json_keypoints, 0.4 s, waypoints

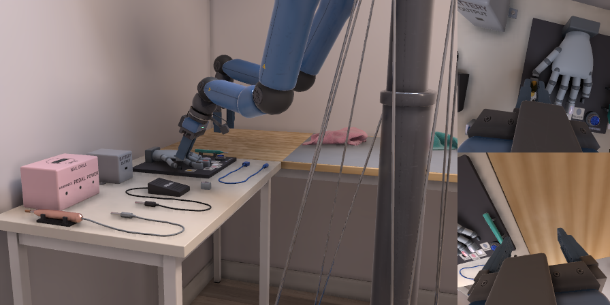R 549 -331 102, 0 0 -100, 0 -100 0, 94. L 534 -11 64, 42 6 -91, 12 -99 -1, 15. Base. Camera -258 1288 387, 43 -88 -21, -90 -44 0
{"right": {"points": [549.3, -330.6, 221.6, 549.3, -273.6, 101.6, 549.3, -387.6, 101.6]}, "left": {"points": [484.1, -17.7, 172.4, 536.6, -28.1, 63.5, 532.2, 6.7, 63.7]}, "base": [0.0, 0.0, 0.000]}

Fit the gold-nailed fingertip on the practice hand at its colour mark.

{"right": {"points": [549.5, -330.2, 221.6, 549.4, -273.3, 101.5, 549.5, -387.3, 101.6]}, "left": {"points": [483.7, -19.3, 156.7, 535.4, -23.9, 48.0, 533.2, -3.8, 48.0]}}
